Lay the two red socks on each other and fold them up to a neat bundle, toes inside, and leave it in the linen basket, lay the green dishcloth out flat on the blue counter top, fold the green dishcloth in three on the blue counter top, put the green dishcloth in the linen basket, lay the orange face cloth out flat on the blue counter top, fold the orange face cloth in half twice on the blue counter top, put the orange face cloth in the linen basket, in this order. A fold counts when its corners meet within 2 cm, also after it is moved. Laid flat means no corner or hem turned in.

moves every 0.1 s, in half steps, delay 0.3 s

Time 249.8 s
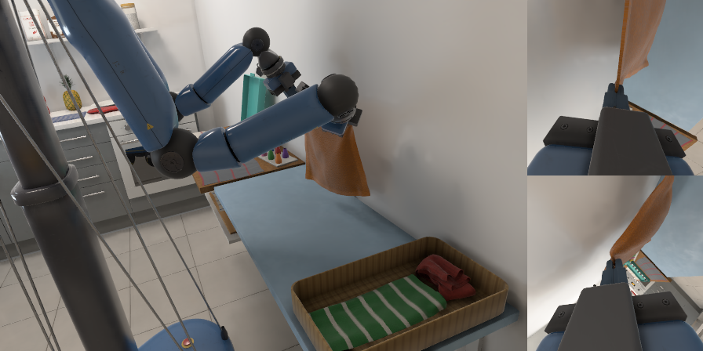C523 R542559460515544588449580469004e455548406 L522559514548586518419551470003e424546506

R506500501509500517500 L506500501500500500500
hold
R500500500500500502500
R498500500
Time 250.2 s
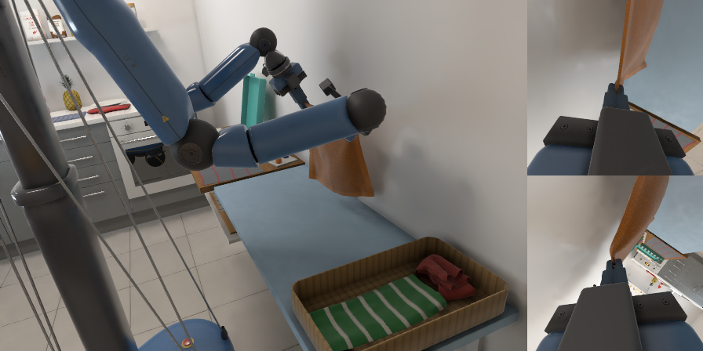C523 R545560461505534594432570478004e462546405 L525560515547587517419550471003e426545506

hold
L500500502
hold
hold
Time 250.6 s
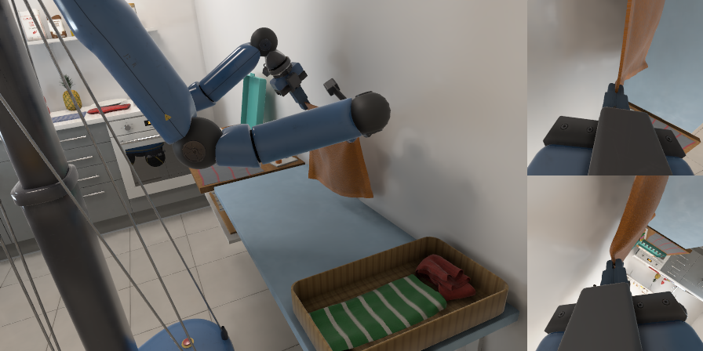C523 R545560461504534594431569478004e462546405 L525560515547587517419550470003e426545506

hold
hold
hold
hold
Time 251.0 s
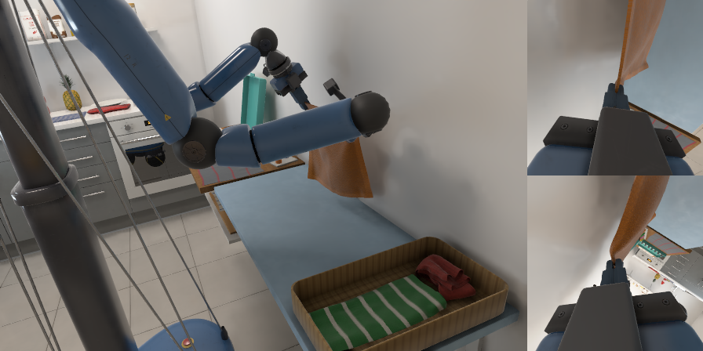C523 R545560461504534594431569478004e462546405 L526560515547587517419550470003e427545506

hold
hold
R507514503 L504514501498500502500
R511532504499500496500 L511532502499500504500
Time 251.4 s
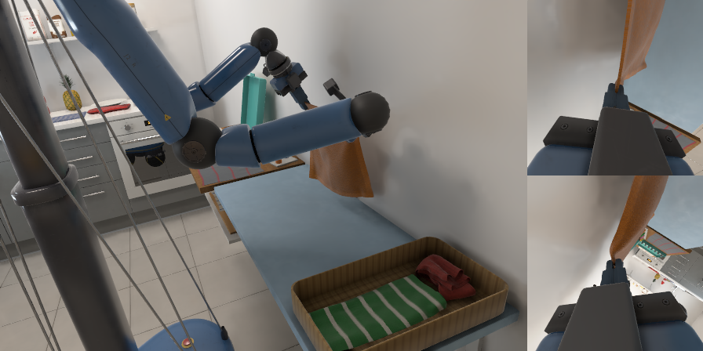C523 R545560461504534594431569478004e462546405 L526560515547587517419550470003e427545506

R507552503494498489500 L507552503497500509500
R496570499489494482500 L496568499496500511500
R478576491486488478500 L476576492496500513500
R461576486486484476500 L459576486494502515500
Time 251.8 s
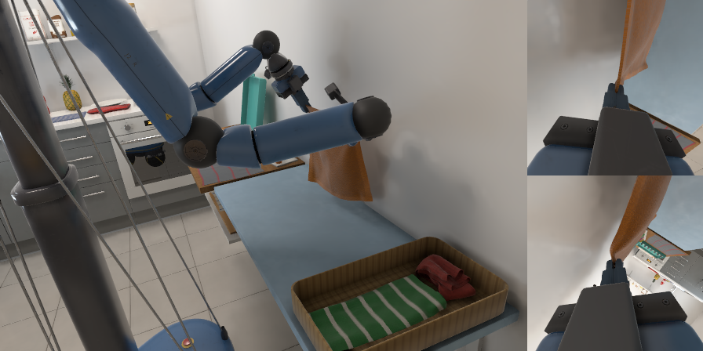C523 R546565462505534594433571477004e463545406 L527565516545588516417548470003e427545506

R448574480484480474500 L448574482494502515500
R442572477484478474500 L442572479495500517500
R440570478484476476500 L440570478494500515500
R440572480486474476500 L440570478496500513500
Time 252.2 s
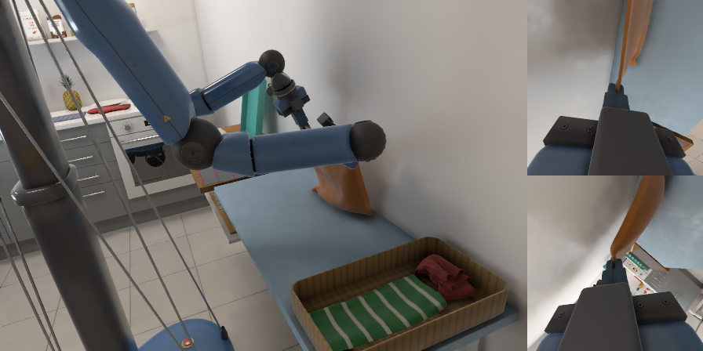C523 R540582460502543590449578464004e459547406 L521582514535593513413537468003e422547506

R440570480486474478500 L440570478
R436568478487472480500 L438568478500500498500
R435566476489472482500 L436566478501500494500
R435564476491472481500 L435564476501500494500
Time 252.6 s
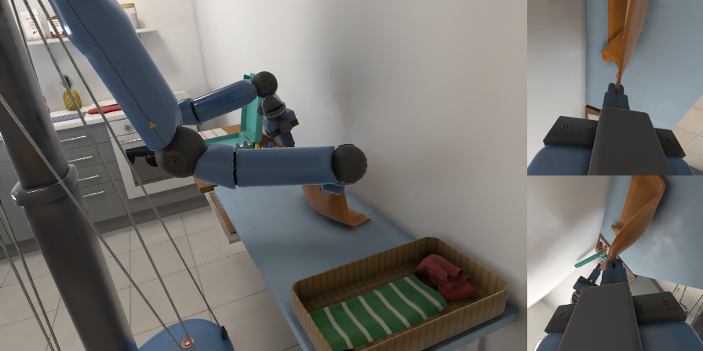C523 R527598455495553585472581448004e451550405 L508598509526596510410527467003e412551506

R433564477491474481500 L437562476503500491500
R435560476491474483500 L438560478504500487500
R437552476491474485500 L438552478508500476500
R440544478492476487500 L438542478513500466500
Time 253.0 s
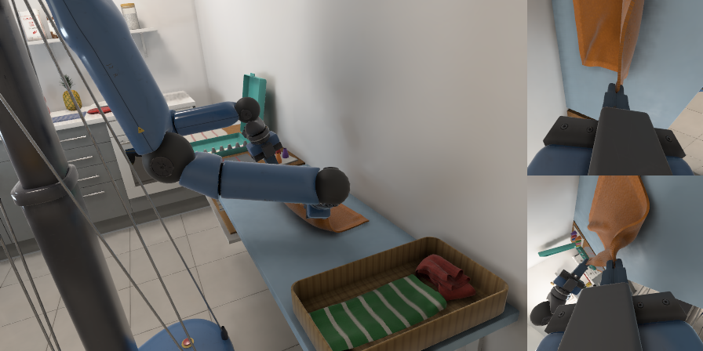C523 R513613450486561578496579438004e444552405 L494613504530595511411532467003e395553506

R440534478492480489500 L440534480514500461500
R442528477492482491500 L440530480514502461500
R448522478493488495500 L446522480511502468500
R458514481495492497510 L455514483506500477510
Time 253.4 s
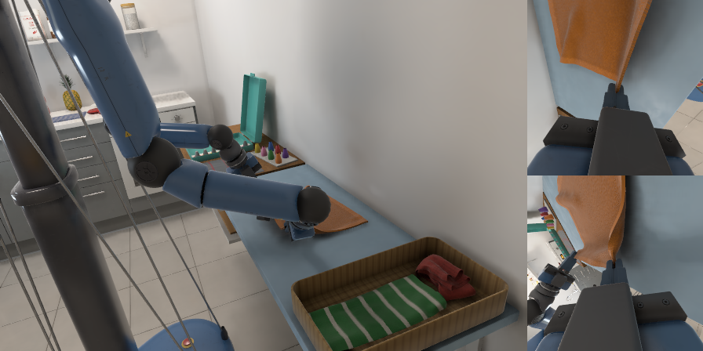C523 R499624444479567571516574435004e437553405 L480624499548586518420551470003e376553510

R473508484 L472506490504500485500
R486504490500498500514 L487504496503500493515
L493502497
R498500498
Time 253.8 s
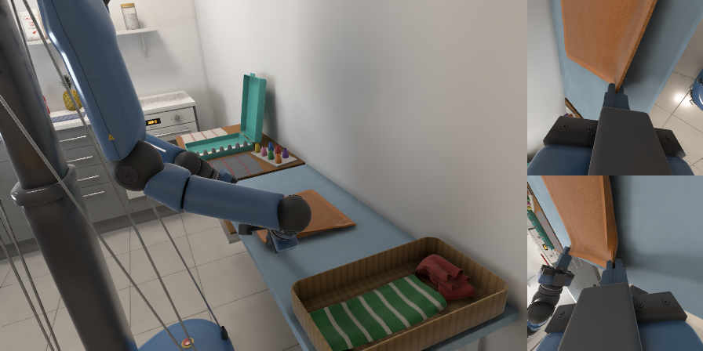C523 R488628440476570567524571434004e429554405 L469628495565572523432569475003e369551518

R500500498
hold
R503500493498500500500 L493500497
R506500485496500499500 L487500494498500502500
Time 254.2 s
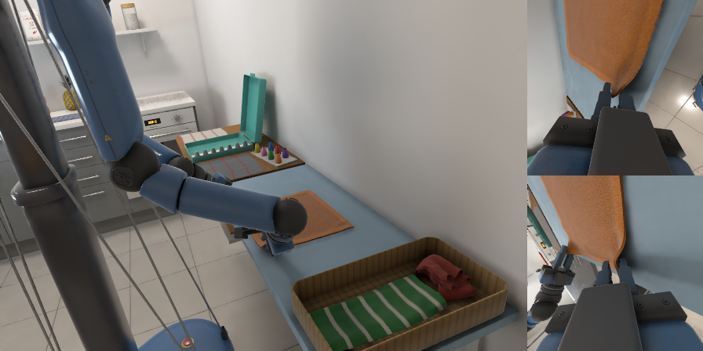C523 R487628439476570567524571434018e429554405 L468628494566571524433571476018e369551519

R510500472496500499500 L481500493497500505500
R514498463493498497500 L474498492497500509500
R517486465480492491500 L466488489493500521500
R515472477467484485503 L464472488488498536503
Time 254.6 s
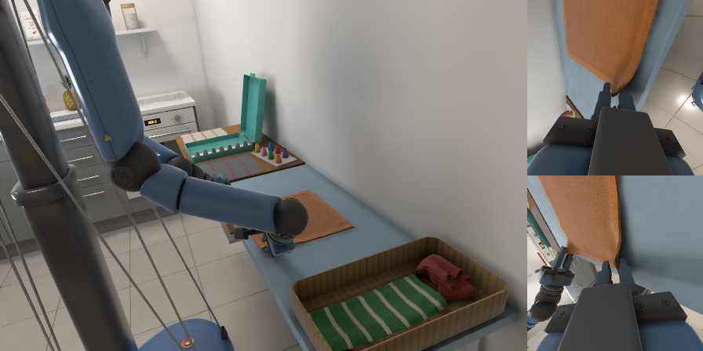C523 R488629436476572566524570433018e430554405 L466628493566572524433570475018e368550520

R517460493458470481500 L485460496484498549500
R526456508453456475511 L515456506480500554511
R545466525464442476500 L554466518482502541500
R561482539479430481517 L584480529488502528509
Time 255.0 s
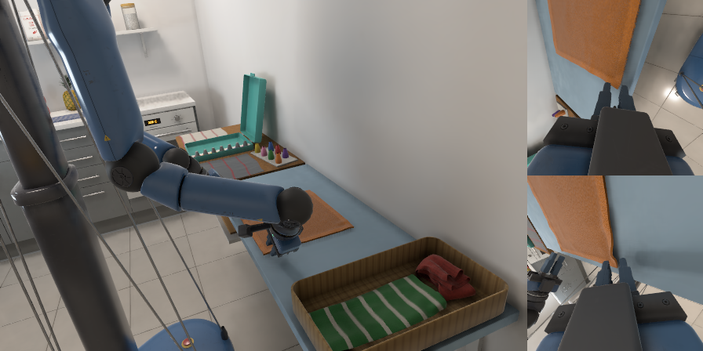C523 R492624430477584549536554424018e428554405 L459624491549585519420553471019e366550519

R572492543485426484500 L595490535493500521500
R572494543489424484508 L597492537495498519509
R568492544493424481500 L595494537493500519500
R566490546494424479509 L593492537493500517509
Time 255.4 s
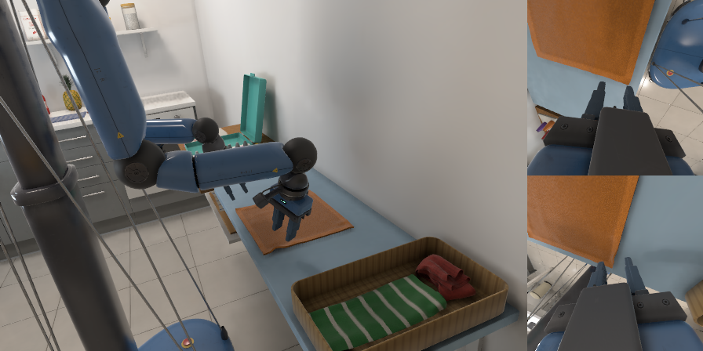C523 R502618436479596517577527442038e440552409 L472618496523597508409525467038e384554507

R566490544498424478500 L591490538495500517500
R564492542501426480505 L587490534495500517504
R552494534503440483500 L571492527496500513500
R538496524504458487500 L552496520497500509500
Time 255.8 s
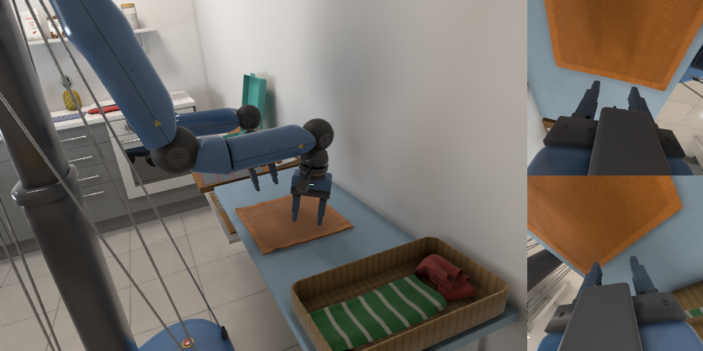C523 R518617446489599501599512494055e452549416 L493617504509600503406510466056e412551506

R518498511503478493500 L526498510
L507496503
R498498498500500498500
R498498498 L498498498
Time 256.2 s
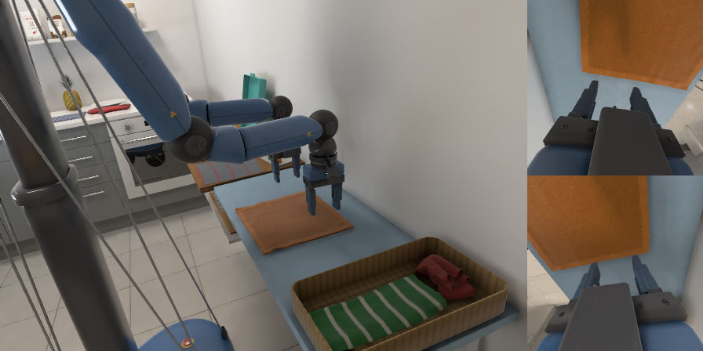C523 R528616453499600500594501534060e456547420 L508616510500600499406500466060e429544508

hold
hold
hold
hold
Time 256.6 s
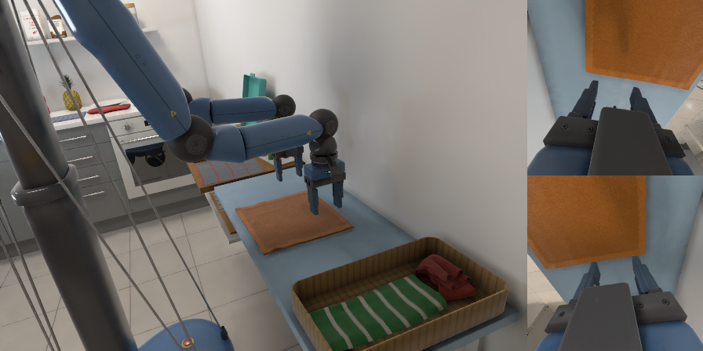C523 R528615453500600500594500535060e456547419 L507615510500600500406500466060e428544508

R498504500 L498504500
R498516500e500518500 L498516500e502516500
R500530500e500534500 L500530500e502534500
R500534500e500540500 L500534500e502540500
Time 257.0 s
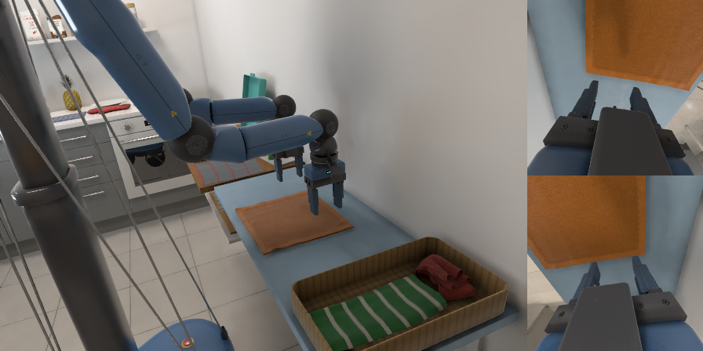C523 R528616453500600500594500535060e456547419 L508616510500600500406500466060e428544508

R502526500e500530500 L502526500e502528500
R500512500e500514500 L500512500e502514500
hold
hold
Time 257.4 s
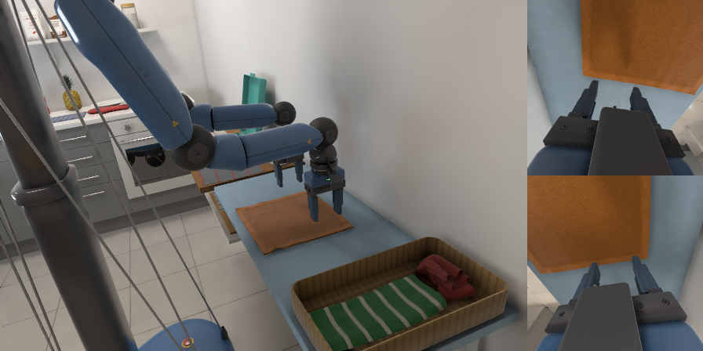C523 R528622453500600500594500535060e456554419 L507622510500600500406500466060e428551508

hold
hold
R515508504500500500491 L516508501500500502491
R532518509500502500475 L535518502500500502475
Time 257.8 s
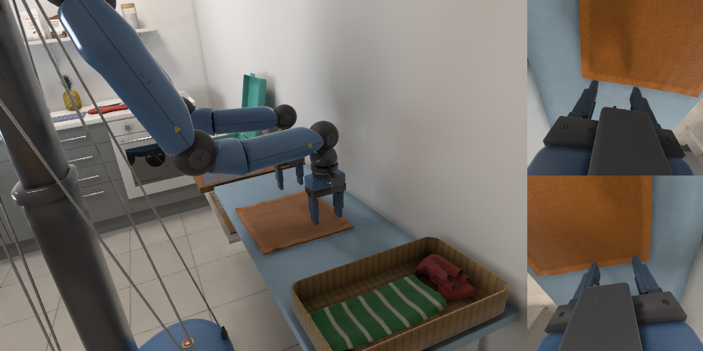C523 R528623453500600500594500535060e456555419 L507623510500600500406500466060e428552508

R549524512 L551524504
R555530515500500502473 L560530504500500500475
R542530511 L545530503
R521528507 L522528500
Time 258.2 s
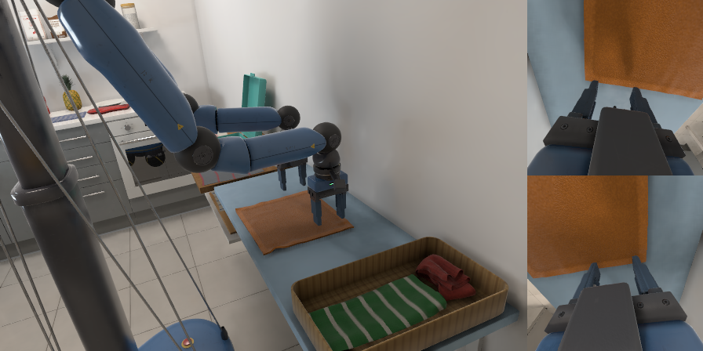C523 R532625454500600500594500534051e463551422 L512626510499600500406499466049e438546508

R506522501 L506522499
R500514500500500498490 L500514500502500498490
R496512499 L496512499
R496512499500500500490 L496512499500500500490
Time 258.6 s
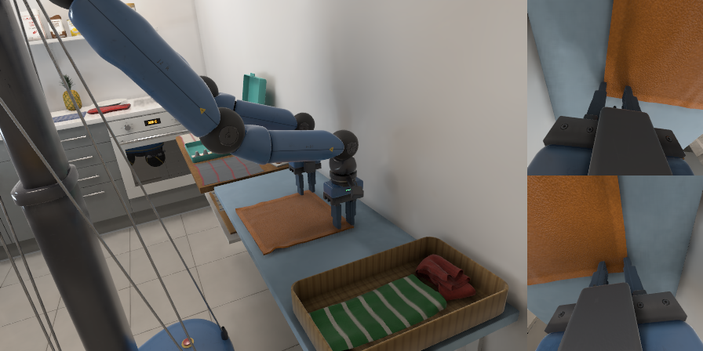C523 R540632456499600500594501534031e472545426 L521632511499600500406499466031e451536509

R493512497500500502490 L492512499
R489512496500500502494 L488512498498500502494
R485512494 L483512497
R483512495 L481512495500500502500
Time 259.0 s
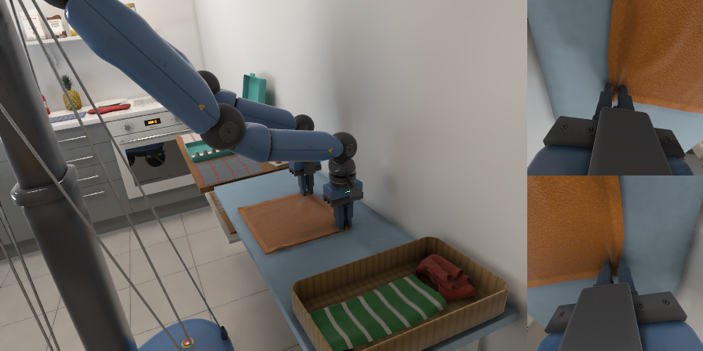C523 R540632456500600500594500534012e472545426 L521632510501600500406501466012e450537508

R485510494 L483510497
R487508496 L486508498
L489508498500500502508
R493508497 L492508499
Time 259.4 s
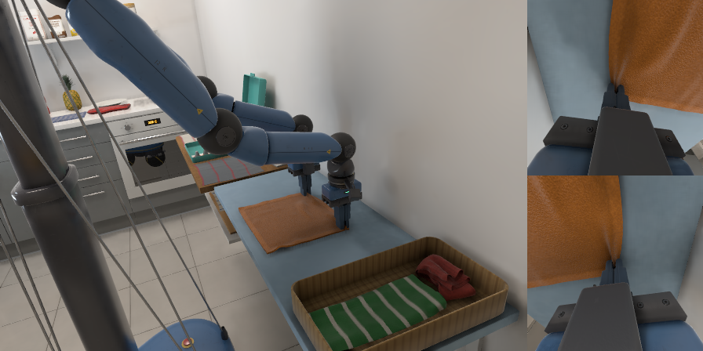C523 R539632456500600501594499534005e469547425 L519632510501600500406501466005e446540508

hold
hold
hold
hold
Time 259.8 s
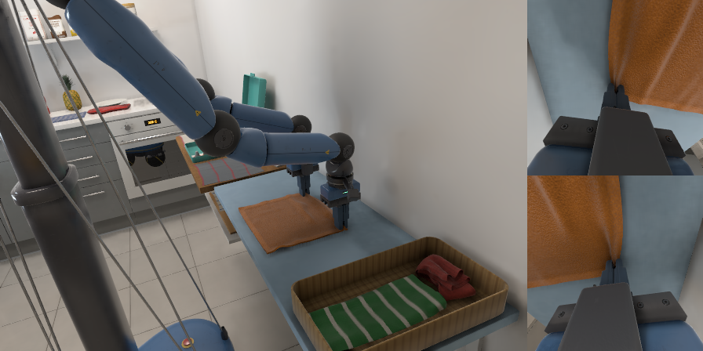C523 R538632456500600501594500534005e469547425 L519632510501600500406501466005e446541508

R487490494500500500500 L487490496500500500500
R478470491500500498500 L479470493
R470450489501500494500 L468450489503500493500
R461438484502500489500 L459438484505500491500
R448436480504500487500 L446436479504500489500
R437440476506500485500 L435438474506500485500
